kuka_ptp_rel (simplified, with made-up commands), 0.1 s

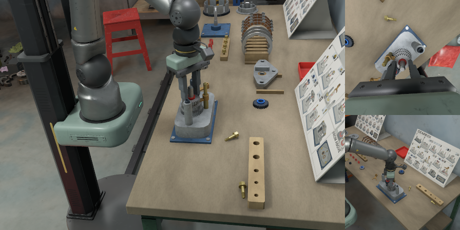R joints 32 2 7 116 0 61 16, 388 -166 108, 0 0 -100, -67 -75 0, 32. Torso joints 342. Camera 550 -1071 638, -20 81 -55, 98 18 -9

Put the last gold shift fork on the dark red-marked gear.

PTP_REL {A1 -0.14, A2 -0.69, A3 -0.01, A4 -1.16, A5 0.09, A6 1.85, A7 0.10}
